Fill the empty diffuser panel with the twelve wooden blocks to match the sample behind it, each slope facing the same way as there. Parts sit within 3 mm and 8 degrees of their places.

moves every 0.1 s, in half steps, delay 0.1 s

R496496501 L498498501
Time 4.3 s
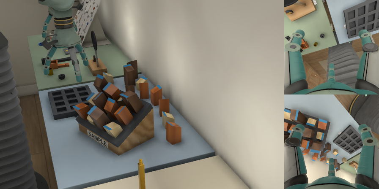C525 R433615545500600500451500587142t500418647i571541647m429541647e382526505 L407613647500600500548500412142t500582647i571459647m429459647e362555702

hold
R497496497
R496496493
R494494486501502498500
R491494479501504498500e488512482
R489492472501506498500e484518475
R487492465e482524470
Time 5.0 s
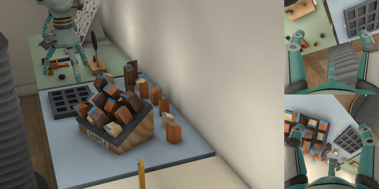C525 R433615542500600500452500588142t500418647i571541647m429541647e381526504 L407613647500600500548500412142t500582647i571459647m429459647e362555702

R484494460500506500500e476526466
R483496458502506501500e474530461
R481498455502508501500e472536459
R480500455502508501500e471542456 L496496501
R477506456504506501500e469550454
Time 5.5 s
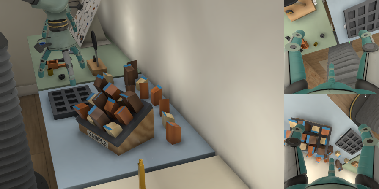C525 R430614534501600501456499590142t500418647i571541647m429541647e374532495 L407613647500600500548500412142t500582647i571459647m429459647e362555702

R474510459504506501500e471556454
R475514464506504502500e473564455
R476518468505504504500e478568459
R478522475505502504500e484574462
R478526481505500504500e489578466
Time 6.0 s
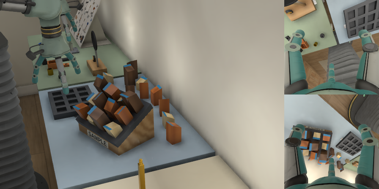C525 R426617527499600505459495591142t500418647i571541647m429541647e368543487 L407613647500600500548500412142t500582647i571459647m429459647e362555702

R482528491507498504500e496582470
R485528500507496506500e503584474
R489528509505494505500e514586481
R493526517505490505500e520584487
R498522522503490503500e525582493
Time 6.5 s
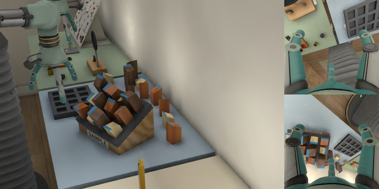C525 R424623526496600509458490590142t500418647i571541647m429541647e367555482 L407613647500600500548500412142t500582647i571459647m429459647e362555702

R503518528503488503500e530574498
R507512533502486501500e536568504
R511508536500486500500e543560510
R514500539498484499500e549550516
R516496540496486499500e553542519
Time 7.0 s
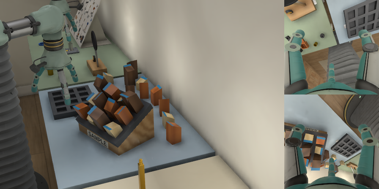C525 R425626531494599511451488586142t500418647i571541647m429541647e372568482 L407613647500600500548500412142t500582647i571459647m429459647e362555702

R516490540496486499500e552532521
R518486538495486496500e550526522
R517480536495486496500e548518522
R518478532493488494500e547512526
R517476530493488494500
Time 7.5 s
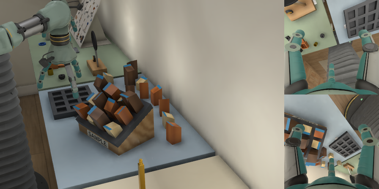C525 R429624539495600507443491581142t500418647i571541647m429541647e382575486 L407613647500600500548500412142t500582647i571459647m429459647e362555702

R515474527493490494500
R514474525493492496500
R512474522493492496500
R512476518493494496500e529498521
R508478515495494495500e524496517
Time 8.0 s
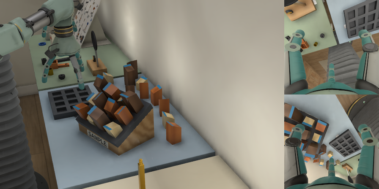C525 R432621543497600503438496578142t500418647i571541647m429541647e387576489 L407613647500600500548500412142t500582647i571459647m429459647e362555702

R505480512495496495500e518488511 Le501500496
R502484509
R500488506
hold
hold
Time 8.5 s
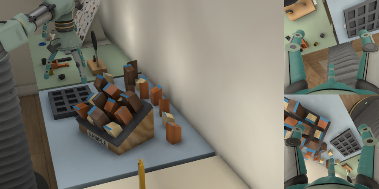C525 R434618544500600500436500577142t500418647i571541647m429541647e390574491 L407613647500600500548500412142t500582647i571459647m429459647e362555702

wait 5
R496494501
hold
hold
hold
R496496501
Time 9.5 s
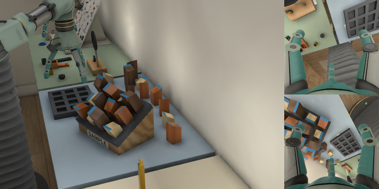C525 R433618544500600500436500577142t500418647i571541647m429541647e390574491 L407613647500600500548500412142t500582647i571459647m429459647e362555702

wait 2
R503480511t500507500i494496500m506496500 L484498527
R515466527501500498500t500512500i490494500m510494500 L468498553
R541468561503500497500t500511500i490494500m510494500 L448498595
R566484596504500493500t500509499i491495499m509495499 L435498621
R587510625507500491500t500506500i491495500m509495500 L436498615
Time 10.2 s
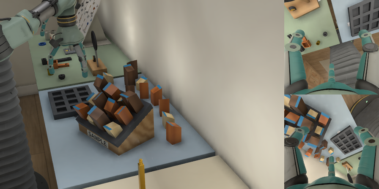C525 R437614549501600501436500577124t500430647i561535647m439535647e393573494 L403613655500600500548500412142t500582647i571459647m429459647e359555708

R598530638507500490500t500505500i490495500m510495500 L447498591
R603544643507500490500t500506500i490494500m510494500 L466498555
R603552642510500488500t500507500i490494500m510494500
R605556642510500488500t500508500i490494500m510494500
R603556643510500488500t500508500i490494500m510494500
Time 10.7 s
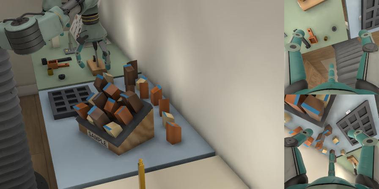C525 R455620574506600505436500577096t500440647i547527647m453527647e411575512 L395613669500600500548500412142t500582647i571459647m429459647e348554722

R604554646510500488500t500508500i490494500m510494500
R604554648508500488500t500508500i490494500m510494500
R602556645508500488500t500509500i490494500m510494500
R603560643508500488500t500511500i495497500m505497500
R598570638508500488500t500512500i495498500m505498500
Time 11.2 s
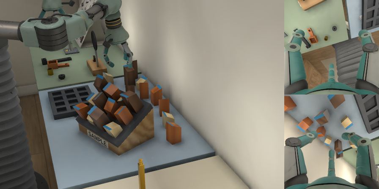C525 R477632604513599511436499577063t500454647i532518647m468518647e425582543 L395613669500600500548500412142t500582647i571459647m429459647e348554722

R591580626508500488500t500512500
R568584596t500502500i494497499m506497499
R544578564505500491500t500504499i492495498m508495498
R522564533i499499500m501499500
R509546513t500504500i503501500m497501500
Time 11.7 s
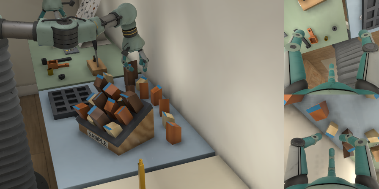C525 R489646622517597515436500577047t500463646i525515646m475515646e427589564 L395613669500600500548500412142t500582647i571459647m429459647e348554722

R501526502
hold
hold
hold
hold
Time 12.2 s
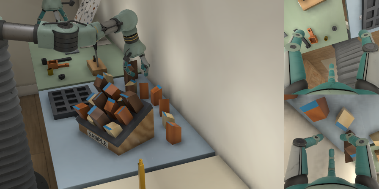C525 R490651623519597515436500577051t500466647i529517646m471517646e426592567 L395613669500600500548500412142t500582647i571459647m429459647e348554722

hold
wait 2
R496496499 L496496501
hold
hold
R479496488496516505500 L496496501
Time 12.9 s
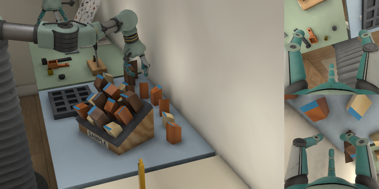C525 R490651623519597515436500577051t500466647i529517646m471517646e426592567 L395613669500600500548500412142t500582647i571459647m429459647e348554722

R455494475492534512500
R422494453487562523500
R397492438484582533500
R396492435486582535500
R411494446489570530500
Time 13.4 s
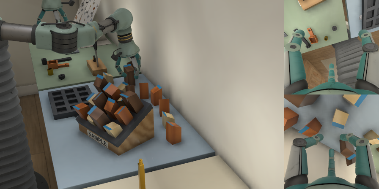C525 R480650616511599505461499592051t500466647i529517646m471517646e426592561 L395612669500600500548500412142t500582647i571459647m429459647e348554722

R441502465494546521500
R466512482
R483514493
R492508498
L496498501
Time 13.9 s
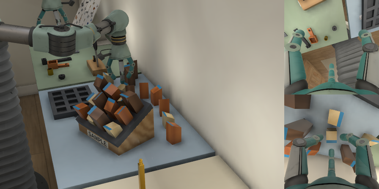C525 R471652610500600500486500599051t500466647i529517646m471517646e426592555 L395612669500600500548500412142t500582647i571459647m429459647e348554722

hold
hold
R498518501
R498538501
R498554501
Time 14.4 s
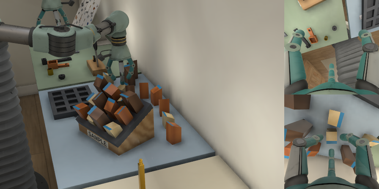C525 R471653610500600500486500599051t500466647i529517646m471517646e426593555 L395612669500600500548500412142t500582647i571459647m429459647e348554722

R498554501t500504500i497498500m503499500
R498542501t500505500i496498500m504498500
R496530499t500505500
R496516499t500505500i496498500m504498500
Ri496498500m504498500
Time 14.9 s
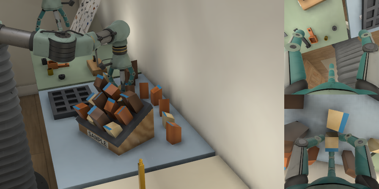C525 R471662610500600500486500599042t500472647i526515646m475515646e425598556 L395612669500600500548500412142t500582647i571459647m429459647e348554722

R498502501t500501500i500499500m500500501
Rt500503499i496497499m503498499
Rt500505498i494495498m505497498
hold
Rt500507498i493495497m505497498
Rt500505498i495496498m503498499
hold
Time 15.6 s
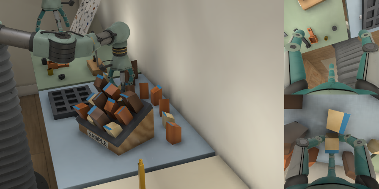C525 R471663610500600500486500599038t500473647i524515646m477513646e424599557 L395612669500600500548500412142t500582647i571459647m429459647e348554722

Rt500504499
hold
Rt500505499
Ri496496499
Rm503499499
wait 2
R498474501
R496448501
R493406502i495495498
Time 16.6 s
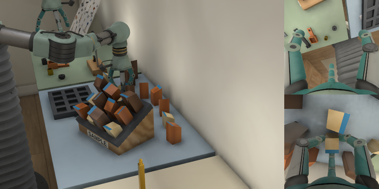C525 R471663610500600500486500599038t500473647i525515647m478514646e425599557 L395612669500600500548500412142t500582647i571459647m429459647e348554722

R483380501500492500500
R449386504504470499500
R409414507508444500500
R368456510512420501500
R343490512515404504500i494494497m502498499
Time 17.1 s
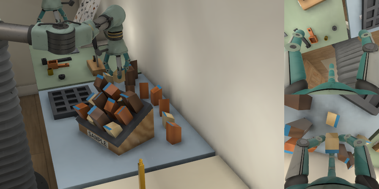C525 R463645611500600503471498596038t500473647i525515647m478514646e425589548 L395612669500600500548500412142t500582647i571459647m429459647e348554722

R328510514515394506500t500505498m503497499
R321522514516390509500t500506498i493493497m504497499
R321526516516388511500
R327526515513392512500
R353522514511406512500
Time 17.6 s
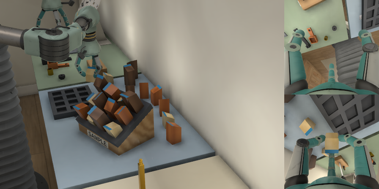C525 R432647613492599510418488556038t500473647i524514646m478513646e422593539 L395612669500600500548500412142t500582647i571459647m429459647e348554722

R385518511507428510500
R426524506504454507500
R460530503503476505500t500505498i495495498m502499499
R481532501i496495498m501499499
R491528502
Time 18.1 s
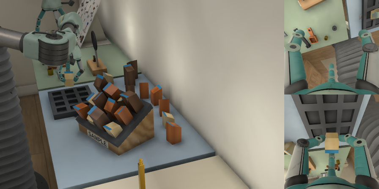C525 R415651614483598509404482521038t500473647i524514646m478513646e422595539 L395612669500600500548500412142t500582647i571459647m429459647e348554722

R496516501
Ri495495498m502499500
hold
hold
hold
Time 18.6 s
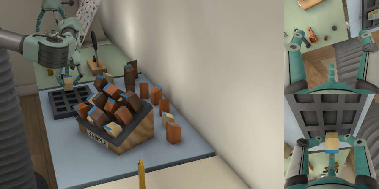C525 R414655614482598509404481519038t500473646i524514646m477513646e421597539 L395612669500600500548500412142t500582647i571459647m429459647e348554722

R500510500
R501518498498500499500
R505520495
R508512494
R505506497496500493500
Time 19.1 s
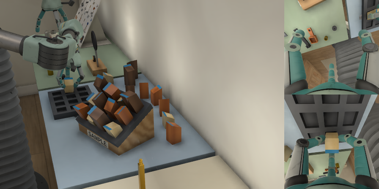C525 R415657614482598508404481519038t500473646i524514646m477513646e421598539 L395612669500600500548500412142t500582647i571459647m429459647e348554722

R498506501494500486500
R488512507486500475500
R481520509482500468500t500503499i497496498m501499499
R483518510485500471500t500501500i499499500m500499500
Rt500499500i501500500m499500500
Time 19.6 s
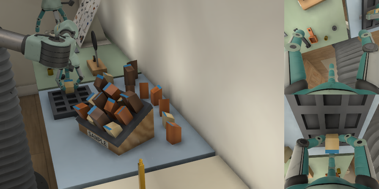C525 R414661614496600501402496520039t500473646i525515646m477514646e422598544 L395612669500600500548500412142t500582647i571459647m429459647e348554722

Rt500498500i502501500m498501500
Rt500496500i503501500m497502500
Rt500495500i504502500m496503500
Ri503501500m496503500
Ri501500500m497502500
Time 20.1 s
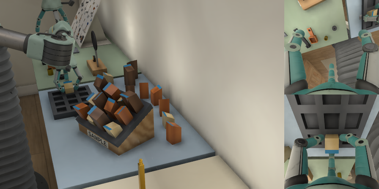C525 R413661615500600499402500520048t500468647i529517647m473516646e423598546 L395612669500600500548500412142t500582647i571459647m429459647e348554722

Rt500499500
Rt500499500
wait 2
R498476501
R503456503
R530434519501498496500
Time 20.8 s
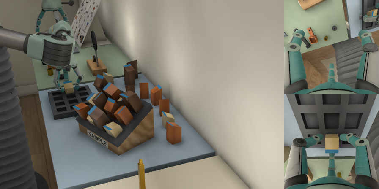C525 R414659615500600500402500520050t500467647i529517646m471517646e423597546 L395612669500600500548500412142t500582647i571459647m429459647e348554722

R560428538502494494500
R595436560503492488500
R618448575504488487500
R635458582504488485500
R640464585506486485500
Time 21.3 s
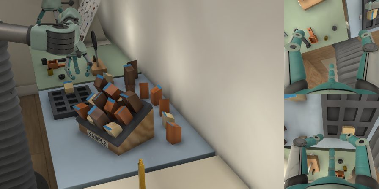C525 R427649623505600501401505516050t500467647i529517646m471517646e426590552 L395612669500600500548500412142t500582647i571459647m429459647e348554722

R644464587506488485500
R644466587506488485500
R644466587507488483500
R644466587509486484500
R640466585509486484500
